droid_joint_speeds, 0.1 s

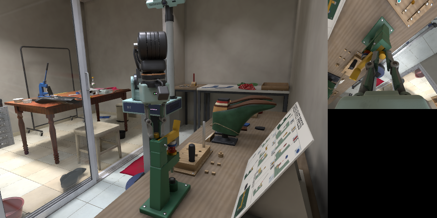R joints -35 100 268 268 0 -100 170, 854 558 233, -1 0 -100, 71 -71 0, 17. Torso joints 597. Base. Camera 1337 843 420, -86 -46 -22, -46 89 -3

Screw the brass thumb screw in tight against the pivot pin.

[0.00, 0.00, 0.000, 0.000, 0.00, 0.00, 0.00, 0.71, 0.000, 0.000, 0.000, 0.00]
